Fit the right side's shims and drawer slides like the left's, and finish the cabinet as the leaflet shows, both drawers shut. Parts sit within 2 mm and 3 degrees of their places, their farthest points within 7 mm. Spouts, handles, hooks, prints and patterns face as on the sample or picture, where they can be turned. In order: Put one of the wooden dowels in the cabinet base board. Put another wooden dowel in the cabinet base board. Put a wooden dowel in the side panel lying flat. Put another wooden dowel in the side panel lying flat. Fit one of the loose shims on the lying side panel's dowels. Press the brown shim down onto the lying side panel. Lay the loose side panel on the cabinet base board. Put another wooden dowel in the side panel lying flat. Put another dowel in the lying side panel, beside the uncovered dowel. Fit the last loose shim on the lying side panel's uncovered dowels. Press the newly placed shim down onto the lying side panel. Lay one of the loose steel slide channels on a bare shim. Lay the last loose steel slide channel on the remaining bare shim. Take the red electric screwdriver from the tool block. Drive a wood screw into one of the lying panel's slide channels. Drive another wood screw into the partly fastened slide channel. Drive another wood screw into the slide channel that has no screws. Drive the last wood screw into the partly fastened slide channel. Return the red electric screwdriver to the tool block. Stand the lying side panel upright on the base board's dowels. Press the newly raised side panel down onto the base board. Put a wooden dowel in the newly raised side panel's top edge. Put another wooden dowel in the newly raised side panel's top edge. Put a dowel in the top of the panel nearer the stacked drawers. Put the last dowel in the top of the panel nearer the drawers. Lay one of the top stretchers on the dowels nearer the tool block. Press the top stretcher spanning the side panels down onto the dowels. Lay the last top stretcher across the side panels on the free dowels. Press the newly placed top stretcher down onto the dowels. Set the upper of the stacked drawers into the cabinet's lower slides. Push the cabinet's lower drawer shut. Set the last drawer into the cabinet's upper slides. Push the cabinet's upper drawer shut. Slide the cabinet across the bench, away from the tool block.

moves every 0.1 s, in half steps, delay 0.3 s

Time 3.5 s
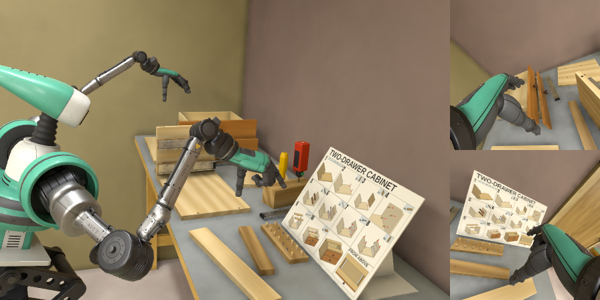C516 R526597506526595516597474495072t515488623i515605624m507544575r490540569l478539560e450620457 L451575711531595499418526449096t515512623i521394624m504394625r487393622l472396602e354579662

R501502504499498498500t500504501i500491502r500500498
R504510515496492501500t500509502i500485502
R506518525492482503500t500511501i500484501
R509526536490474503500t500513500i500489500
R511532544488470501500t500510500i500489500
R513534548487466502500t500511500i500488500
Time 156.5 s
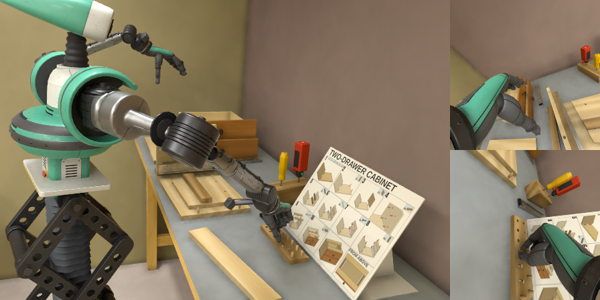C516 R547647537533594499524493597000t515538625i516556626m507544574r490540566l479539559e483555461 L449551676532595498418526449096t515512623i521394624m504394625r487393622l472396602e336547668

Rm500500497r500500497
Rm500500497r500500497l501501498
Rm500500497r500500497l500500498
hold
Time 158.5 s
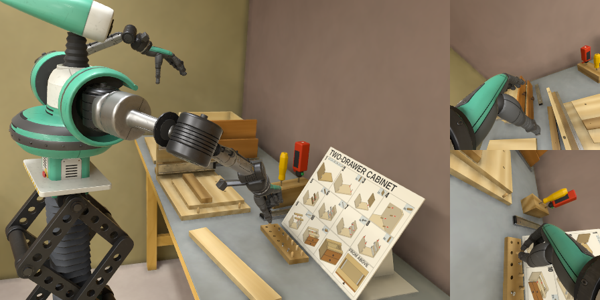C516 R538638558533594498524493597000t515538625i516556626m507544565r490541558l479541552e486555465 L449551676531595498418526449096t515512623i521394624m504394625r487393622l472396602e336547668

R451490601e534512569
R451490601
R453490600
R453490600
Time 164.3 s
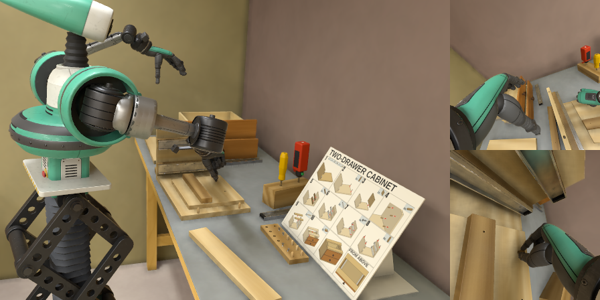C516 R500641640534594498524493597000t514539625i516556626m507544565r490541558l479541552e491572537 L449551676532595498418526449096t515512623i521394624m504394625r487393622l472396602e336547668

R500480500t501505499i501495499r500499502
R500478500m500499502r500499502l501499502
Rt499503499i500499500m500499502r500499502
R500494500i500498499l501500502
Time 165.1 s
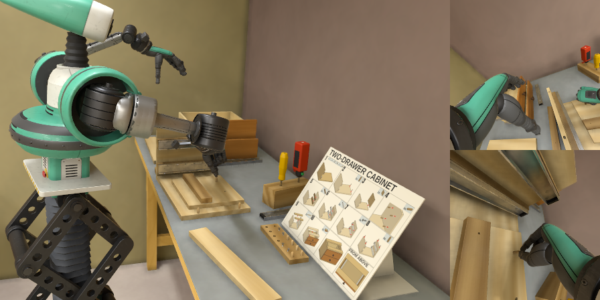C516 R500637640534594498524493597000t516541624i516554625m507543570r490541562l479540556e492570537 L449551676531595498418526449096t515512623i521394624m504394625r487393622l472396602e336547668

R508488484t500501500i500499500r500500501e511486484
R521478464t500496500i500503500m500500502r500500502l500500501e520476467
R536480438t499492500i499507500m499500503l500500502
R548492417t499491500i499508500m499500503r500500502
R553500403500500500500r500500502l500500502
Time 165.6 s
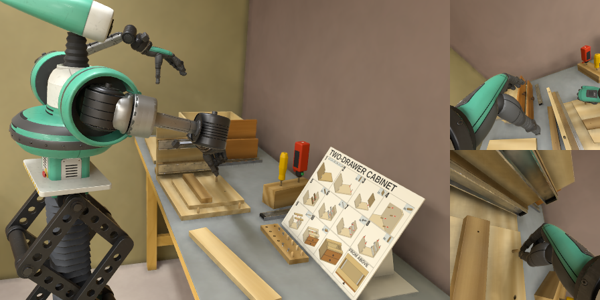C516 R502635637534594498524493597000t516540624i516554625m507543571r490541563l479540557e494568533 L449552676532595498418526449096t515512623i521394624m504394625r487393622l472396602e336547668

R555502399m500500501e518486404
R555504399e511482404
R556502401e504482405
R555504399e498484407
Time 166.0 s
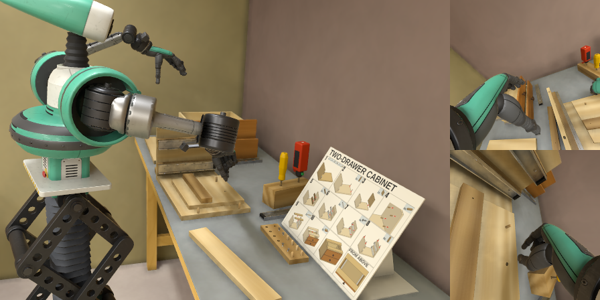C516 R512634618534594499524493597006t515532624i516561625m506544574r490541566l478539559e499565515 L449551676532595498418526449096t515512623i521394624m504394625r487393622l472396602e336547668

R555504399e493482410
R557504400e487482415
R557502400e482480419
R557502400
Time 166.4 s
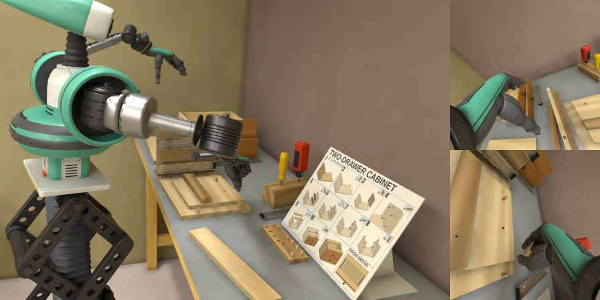C516 R523635597534594499524493597006t515531624i516562625m506544575r490541566l478539560e498562495 L449552676531595498418526449096t515512623i521394624m504394625r487393622l472396602e336547668

R555504399
R556502401
R555504399499500498500
R556504398
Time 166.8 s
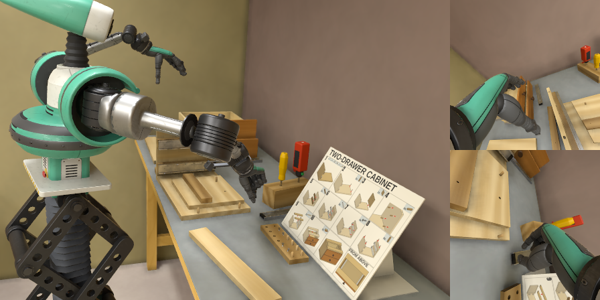C516 R534636576533594499524492597006t515531624i516562625m506544575r490541566l478539560e494558479 L449551676531595498418526449096t515512623i521394624m504394625r487393622l472396602e336547668

R556504398
R557504403
R552508409
R541518427
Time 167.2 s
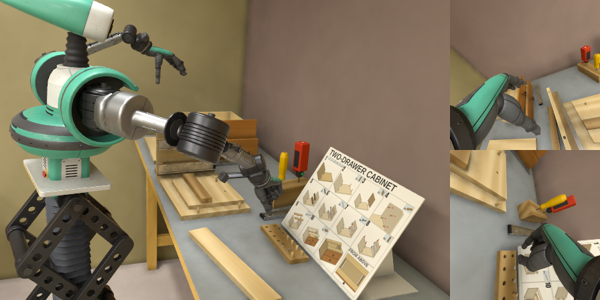C516 R547637552533594499524492597006t515531624i516562625m506544575r490541566l478539560e488555467 L449551676532595498418526449096t515512623i521394624m504394625r487393622l472396602e336547668

R527524450
R514518475
hold
hold
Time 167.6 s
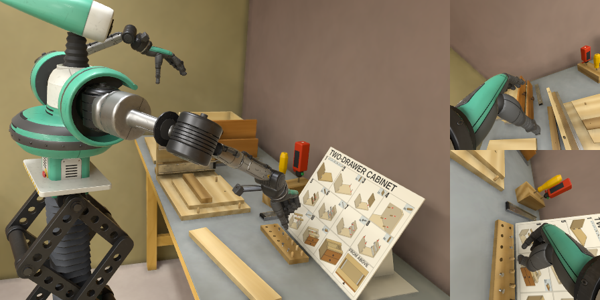C516 R554640539533594499524492597006t515531624i516562625m506544575r490541566l478539560e485555463 L449551676532595498418526449096t515512623i521394624m504394625r487393622l472396602e336547668

R498500501
R498502501498500501500
R498512501
R498520501e507498510
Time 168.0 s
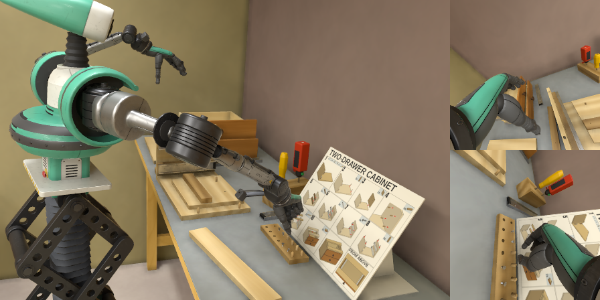C516 R554641539533594499524492597006t515531624i516562625m506544575r490541566l478539560e485555463 L449551676532595498418526449096t515512623i521394624m504394625r487393622l472396602e336547668

R498524501
R500520503
R498518501
R499512498
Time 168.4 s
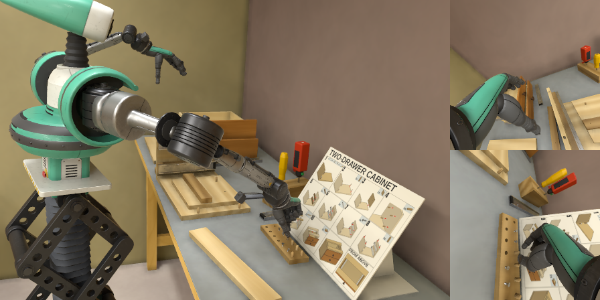C516 R554645539533594499524493597006t515531624i516562625m506544575r490541566l478539560e486555465 L449551676531595498418526449096t515512623i521394624m504394625r487393622l472396602e336547668

R499506498
R500502500
R501500502498500501500
hold
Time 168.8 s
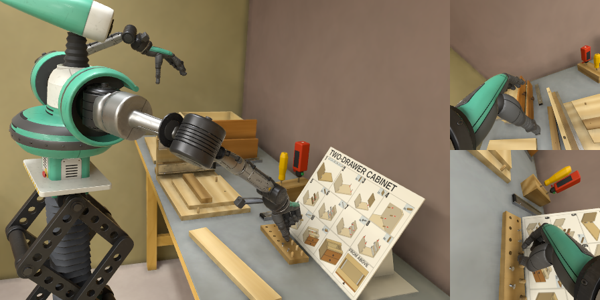C516 R554647539533594499524493597006t515531624i516562625m506544575r490541566l478539560e486556466 L449551676531595498418526449096t515512623i521394624m504394625r487393622l472396602e336547668

hold
R500498497500500497500
hold
R502498499
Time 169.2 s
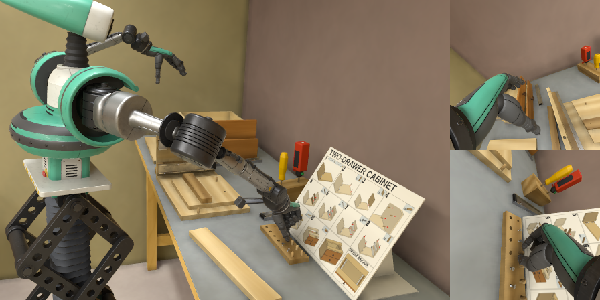C516 R554647539532595498524494597006t515531624i516562625m506544575r490541566l478539560e487556466 L449551676531595498418526449096t515512623i521394624m504394625r487393622l472396602e336547668

hold
hold
hold
Rt500505500i500496500
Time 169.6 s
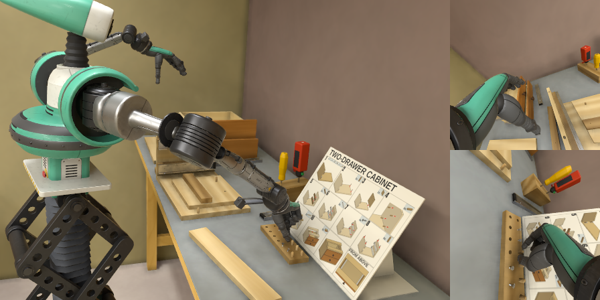C516 R554647539533594498524493597006t515531624i516562625m506544575r490541566l478539560e487556466 L449551676531595498418526449096t515512623i521394624m504394625r487393622l472396602e336547668

hold
Rt500505500i500496500
Rt500504500i500495500
Rt500504500
Rt500501500i500499500
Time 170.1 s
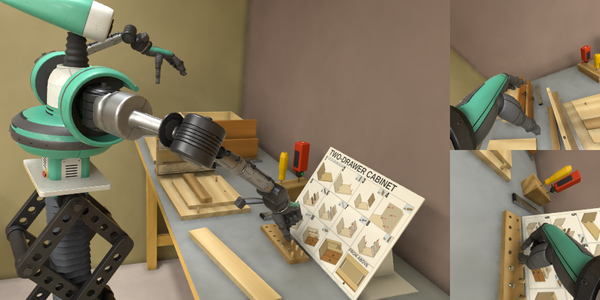C516 R554647539533594498524493597000t515536624i516558625m506544575r490541566l478539560e487556466 L449551676531595498418526449096t515512623i521394624m504394625r487393622l472396602e336547668

Rt501505498i501495498m500500498r500500499l501500499
Rt501507497i501493497m500500497r500500497l501500497
Rt501508497i501492497m500500497
Rt501508498m500500497r500500497l501500497
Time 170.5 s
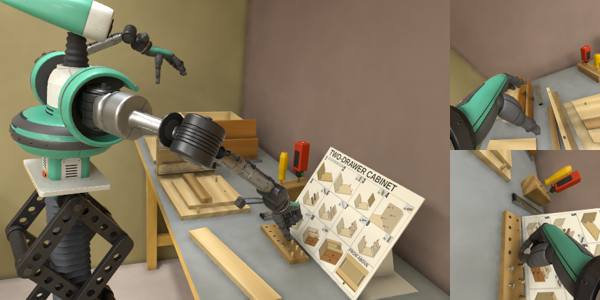C516 R554647539533594498524493597000t515537624i516556626m506544573r490541565l479539559e487556466 L449551676531595498418526449096t515512623i521394624m504394625r487393622l472396602e336547668

Ri501493498m500500497r500500497
Rm500500497l500500498
Rm500500497r500500497l500500498
hold
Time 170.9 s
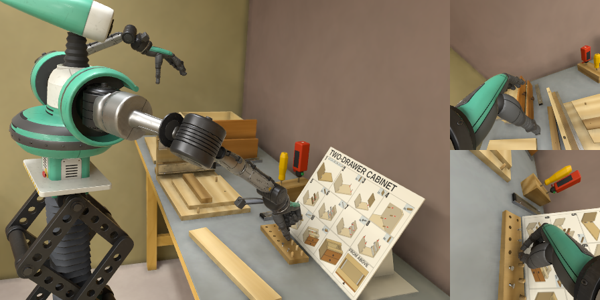C516 R554647539533594498524493597000t515538624i516556625m506544570r490541562l479540556e487556466 L449551676531595498418526449096t515512623i521394624m504394625r487393622l472396602e336547668

Rm500500497r500501498l500501498
hold
hold
R500498500m500501498r499501499l500501499
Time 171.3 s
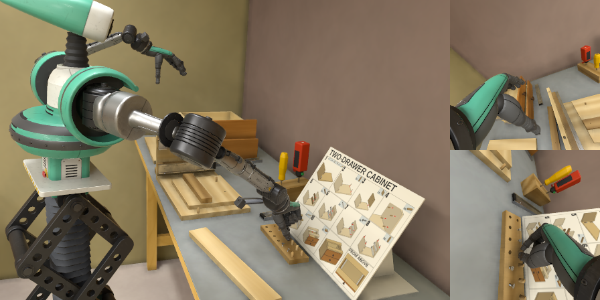C516 R554647539533594498524493597000t515538624i516556626m506544566r490541559l479540553e487556466 L449551676532595498418526449096t515512623i521394624m504394625r487393622l472396602e336547668

R500492500
R500484500
R498476501
R494472509
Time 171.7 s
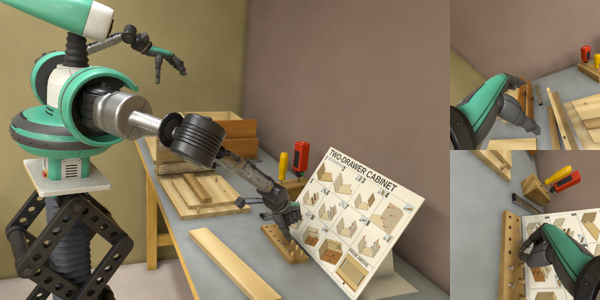C516 R554646539533594498524493597000t515538624i516556626m506545564r490542558l478541552e486556466 L449551676531595498418526449096t515512623i521394624m504394625r487393622l472396602e336547668

R486472525
R474476542
R462480563
R451482579
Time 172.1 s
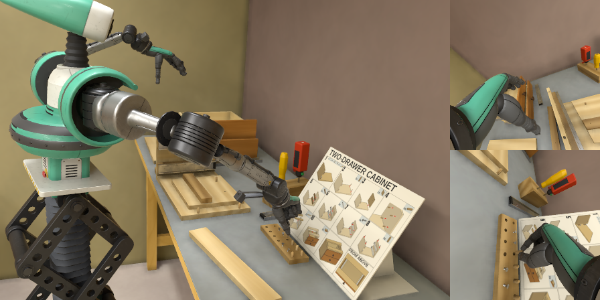C516 R553641541533594498524493597000t515538624i516556626m506545564r490542558l478541552e486554464 L449551676532595498418526449096t515512623i521394624m504394625r487393622l472396602e336547668

R445484591
R443486595
R442488596
R442488596
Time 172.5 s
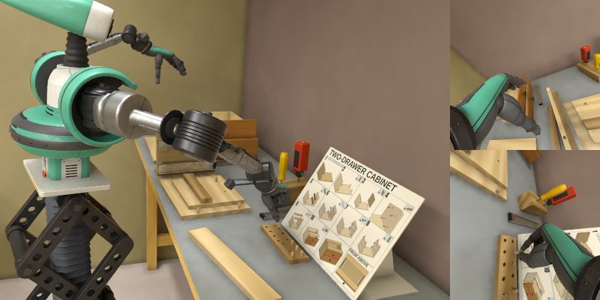C516 R544637556534594497524494597000t515538624i516556626m506545564r490542558l478541552e488555468 L449551676531595498418526449096t515512623i521394624m504394625r487393622l472396602e336547668

R442488596
R441488594
R442488593e524512569
R443490595e523508578
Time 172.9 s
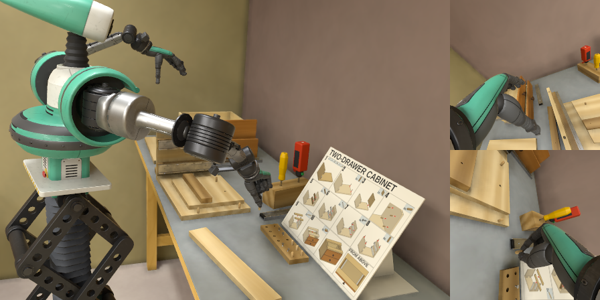C516 R531635578534594497525494597000t515538624i516556626m506545564r490542558l478541552e494558478 L449551676531595498418526449096t515512623i521394624m504394625r487393622l472396602e336547668

R443488595502500499500
R442490593
R444494589
R449496583e504510582
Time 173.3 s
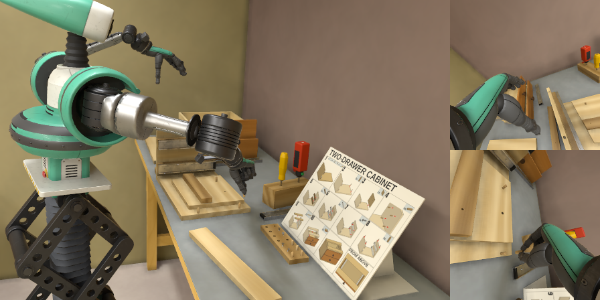C516 R521633596534594497525494597000t515538624i516556626m506545564r490542558l478541552e498561494 L449551676531595498418526449096t515512623i521394624m504394625r487393622l472396602e336547668

R457504567
R470510550
R483522528
R494524509
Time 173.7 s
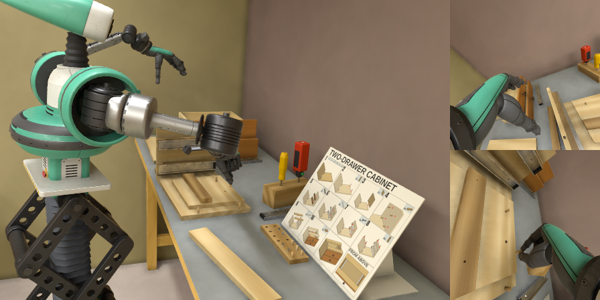C516 R511632613535594497525494597000t515538624i516556626m506545564r490542558l478541552e499564510 L449551676531595498418526449096t515512623i521394624m504394625r487393622l472396602e336547668

R500518500
hold
hold
hold
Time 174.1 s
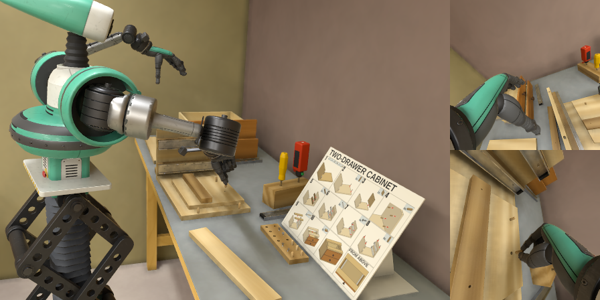C516 R509637616535594497525494597000t515538624i516556626m506545564r490542558l478541552e498567514 L449551676531595498418526449096t515512623i521394624m504394625r487393622l472396602e336547668

R497506500
R496512498
R496512498
R499508498
hold
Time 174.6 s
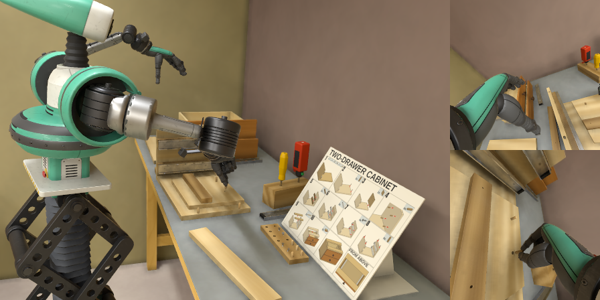C516 R509638616535594497525494597000t515538624i516556626m506545564r490542558l478541552e498568514 L449551676531595498418526449096t515512623i521394624m504394625r487393622l472396602e336547668

hold
hold
R501500502
hold
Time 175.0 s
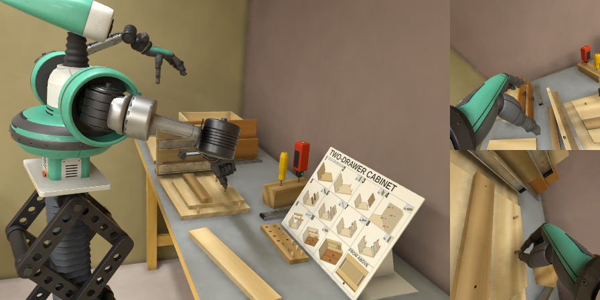C516 R509639616535594497524494597000t515538624i516556626m506545564r490542558l478541552e498568514 L449551676531595498418526449096t515512623i521394624m504394625r487393622l472396602e336547668

R500502500
hold
R502500499
hold
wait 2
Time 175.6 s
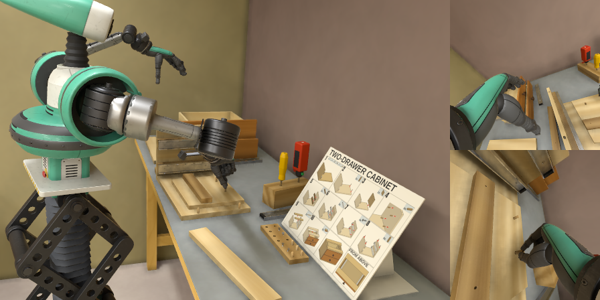C516 R509639616535594498524493597000t515538624i516556626m506545564r490542558l478541552e498569515 L449551676531595498418526449096t515512623i521394624m504394625r487393622l472396602e336547668

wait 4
R500502500
R500504500
R500504500498500501500
hold
R500500500
hold
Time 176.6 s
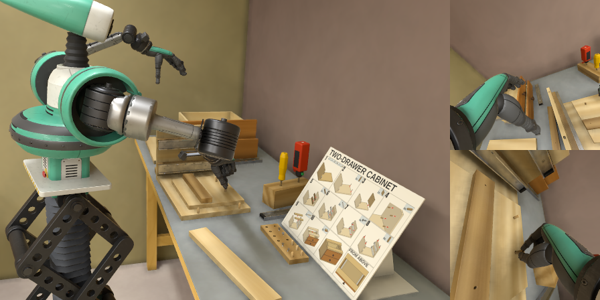C516 R509640616534594497524494597000t515538624i516556626m506545564r490542558l478541552e498569515 L449551676531595498418526449096t515512623i521394624m504394625r487393622l472396602e336547668

hold
hold
R499502498
hold
hold
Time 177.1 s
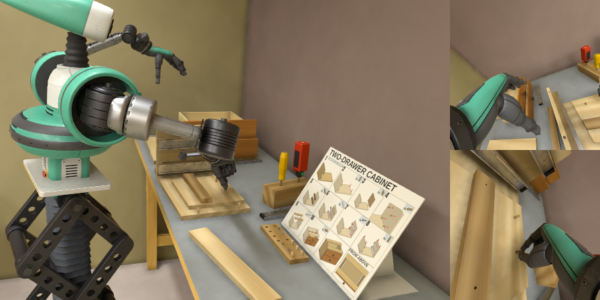C516 R509640616534594497525494597000t515538624i516556626m506545564r490542558l478541552e498569515 L449551676532595498418526449096t515512623i521394624m504394625r487393622l472396602e336547668

hold
R500502500
hold
R500502500
hold
hold
R500504500
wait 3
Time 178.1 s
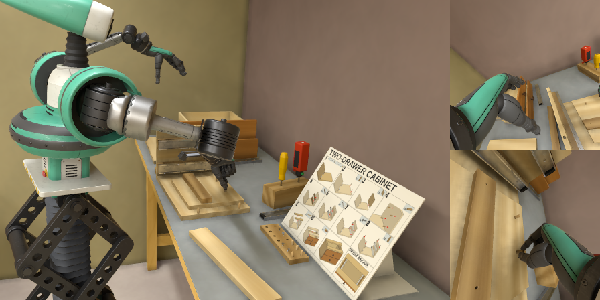C516 R509641616534594497525494597000t515538624i516556626m506545564r490542558l478541552e498569515 L449551676532595498418526449096t515512623i521394624m504394625r487393622l472396602e336547668

R500504500
R500506500
R500506500t503508498
R500508500
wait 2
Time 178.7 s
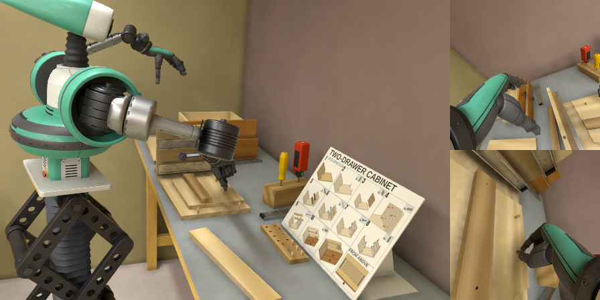C516 R509641616534594497525494597000t514538624i516556626m506545564r490542558l478541552e498569515 L449551676532595498418526449096t515512623i521394624m504394625r487393622l472396602e336547668

hold
R500500500t502506498i501494498m500499501
R500496500i501495499r500500501l501499501
R500492500t502505499i501496499m500499502l501499502
R500486500t501504499m500500503r500500502
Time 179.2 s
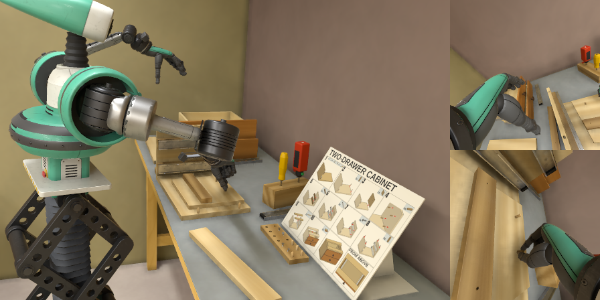C516 R509641616534594497525494597000t515538625i516556626m506545564r490542558l478541552e498569515 L449551676532595498418526449096t515512623i521394624m504394625r487393622l472396602e336547668

R500480500i500496499m500500503r500499502l500499502
R500478500t500503499i500497499m500500503r500499502
R500486500l500500502
Rt499501500r500500501
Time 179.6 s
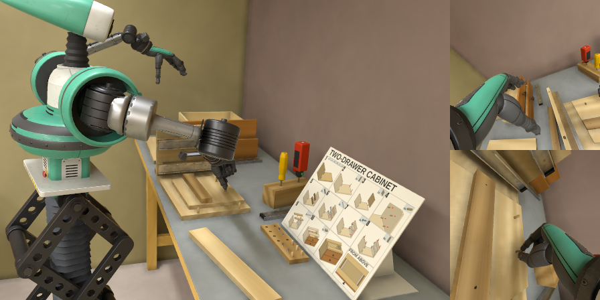C516 R509638616534594497525494597000t516540624i516553625m506544568r490541560l478540555e498568515 L449551676532595498418526449096t515512623i521394624m504394625r487393622l472396602e336547668

Rm500500501r500500501l501500501
Rr500500501
Rm500500501r500500501l501500501
Lr500502500
Li501500500m501500500r500520501l501508504
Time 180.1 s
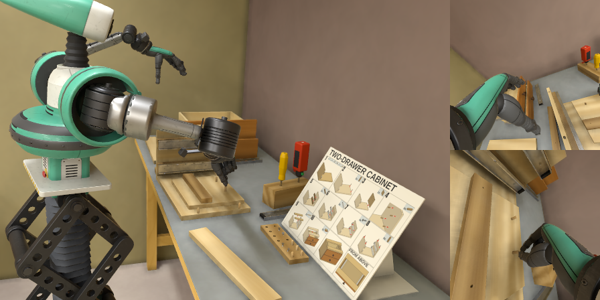C516 R509637616534594497525494597000t515540624i516554625m506544570r490541562l479540557e498568514 L449551676531595498418526449096t515512623i521394624m504394625r487393622l472396602e336547668

Li502500500r501552487l503537506
Li502500500m502500500r502561457l507561486
Lr502540448l506552460
Lr502512463l504525456
Lr501501488l500503475
Lr500500498l500500492
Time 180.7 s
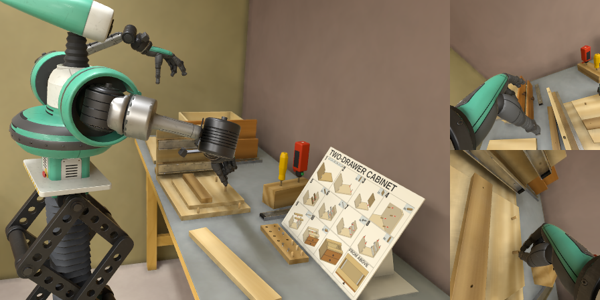C516 R509637616534594497525494597000t515540624i516554625m506544570r490541563l479540557e498568514 L449551676531595498418526449096t515512623i523395624m506394625r489456592l477450599e336547668

R500496497t500503499i500497499m500500501e502494499 L501502502500502500500t500498501i500506501m500503500r500500497l500499495
R501480492501502502500t501512496i502488496m500499500l500500499e504484492 L506514508501508502500t500492501i500511501m500508500
R506462481502504503500t502521491i504480491m500500498r500500498l500500498e506476475 L514528515500518503500t500489501i501514501m500512500
R513448458508510507500t501513495i502487495m500500497r500500497e507476445 L520542520500528503500t500488501i501512500m500512500
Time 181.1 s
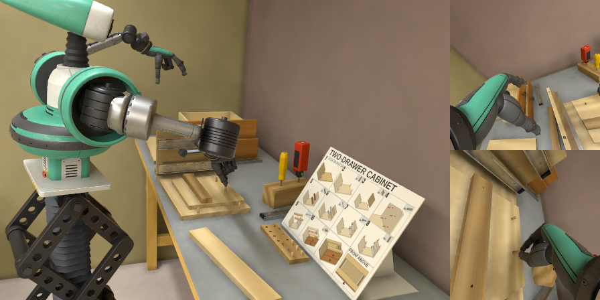C516 R509637616534594497525494597000t515540624i516553625m506544571r490541563l479540557e498567514 L449552676531595498418526449096t515512623i523396625m506395625r490460569l479462562e336547668

R521446434510514510500t501504498i501496498m500500497l501501498e503476418 L525552526501534504500t500488500i500511500m500512500
R525444419511518514500t500500499i500499499m500500497r500501497l501501498e497476402 L527556530504536505500t500488500i500511500m500512500
R524444415512518516500i500499500l500501498e489474398 L527556530504536505500t500488500i500504500m500511500
R523444413514520515500r500501499l500500499e481474397 L527558530504536505500t500496500i500504500m500505500
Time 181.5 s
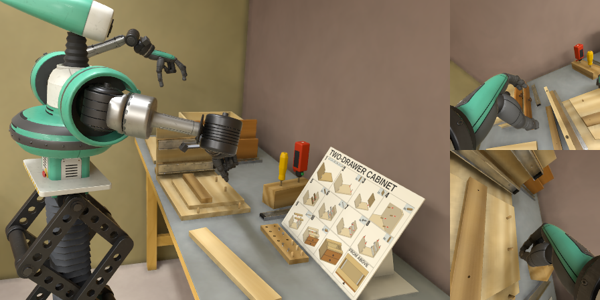C516 R510629610531595499529491595000t515542624i517552625m506544568r490541561l479540555e499563504 L452558679529596494411524461075t515499625i524412626m506408625r490460566l478461560e337548669

R524442415514520515500m500500501r500500501l500499501 L527558530502536503500t500497500m500503500
R524442415514518515500t500497501i500500501m500500508r500498508l500498507 L527558530502536503500t500498500
R523444413515518514500t500500501i500499500 L527558530505538504500t500489499i499506499m500506499r500500498l501500498
R523444413514518512500t500501501 L527556530505538504500t500499500i500501500m500501500r500500499l501500500
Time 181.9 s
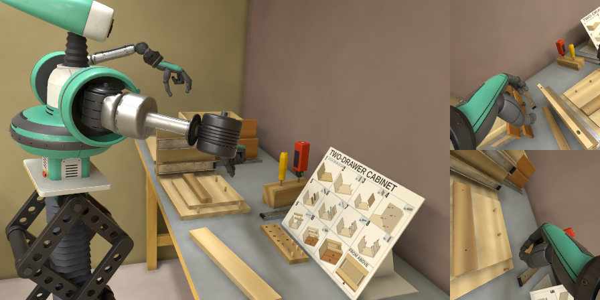C516 R515616591520598506545485588000t515540623i516553625m506544566r490542559l478541553e495557483 L459572686523597488403521490053t515488625i524420626m506419625r490460566l478461560e345551672

R523444413514520512500t500503500 L527556530505536504500i500499500
R524444415516520511500t501504499i501495499l501500500 L525558526505536504500r500500501l500500501
R522446416516518511500t502515494i503483493m500500498r500501498l501500498 L520556523505536504500
R514464445510510507500t503522490i505475489m500500497r500500497l501500497 L510536513504524502500i500499500
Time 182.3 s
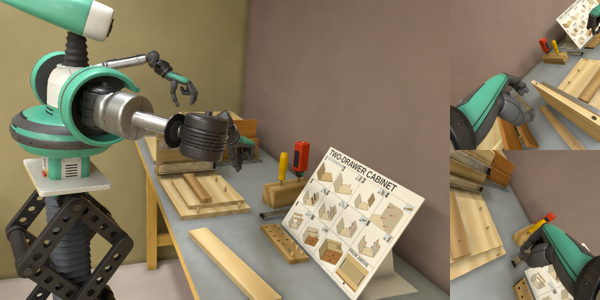C516 R519605573513598515557480580000t515540624i516553626m506544574r490540566l478539560e485553463 L464584692517598486403519516047t515484624i523422625m506422625r490460565l479461559e357556674

Rt501513495i502485494m500500497r500500497 L504512505
Rt501503498i501495498m500500497r500500497l501501497
Rt501501499i501497499m500500497r500500497
Ri501498499m500500497r500500497l500500498
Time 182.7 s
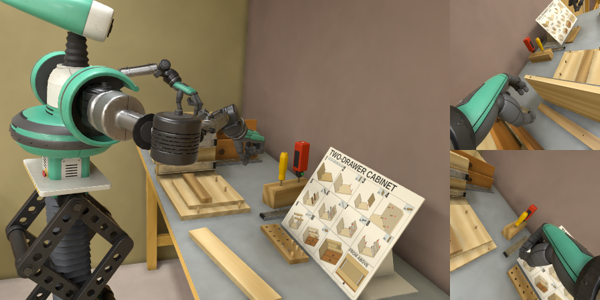C516 R521597562510597522564477573000t514542624i517550625m506544572r490540564l479539558e475551453 L467591695512598485407517533050t515486625i523421625m506421625r490460566l479461560e366560675

R500498497m500500497r500501498l500501498 L500500500
R506484475504506502500m500500499l500501499 L501516502501510502500
R514466445509512506500 L504538505504524502500
R516458431513516508500m500500501l500500501 L502554503506534501500
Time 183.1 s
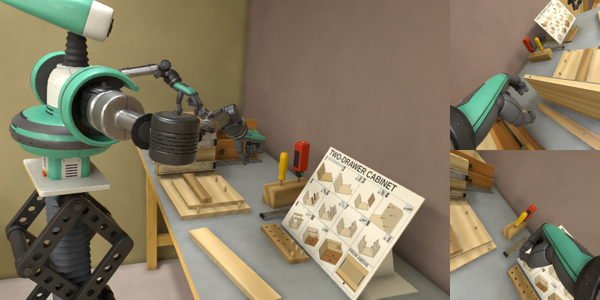C516 R521597562509597522564477573000t514540624i517551625m506544567r490540560l479540554e475551453 L467592695513598486407517533050t515486625i524421625m506421625r490460566l479461560e366560675

R513460438513514508500 L496560498506536501500
R509474461508508504500r500500501 L487562492504538502500
R504488485 L483562488504538502500
L481564484506536501500
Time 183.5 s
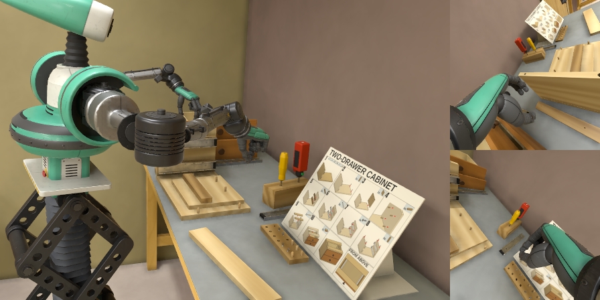C516 R523591552508596528571475566000t514540624i517551625m506544567r490541560l479541554e465550445 L467600695510599486414515549050t515486625i523421625m506421625r490460566l479461560e373563674

L478564484506536501500
R500500500 L477562482506538501500
L476560481506538501500
L476562481506536501500e514512495
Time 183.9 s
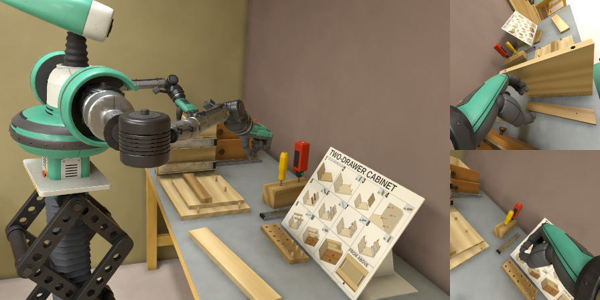C516 R524589549508595530573474564000t514540624i517551625m506544568r490541561l479541555e463550444 L463613693506599488430512570050t515486625i523421625m506421625r490460566l479461560e377568673

L477562482506536501500
L477562482506536498500
L477562482506536498500
L481556484504530499500
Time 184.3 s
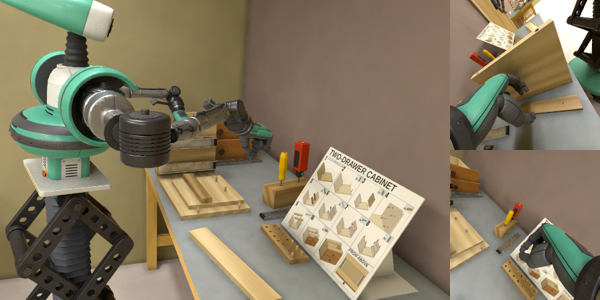C516 R524589549508595530573474564000t514540624i517551625m506544568r490541561l479541555e463550444 L458626689502600491451509587050t515486625i523421625m506421625r490460566l479461560e380571672

L487550490503522500500
L491534494
L498514497500504500500
hold
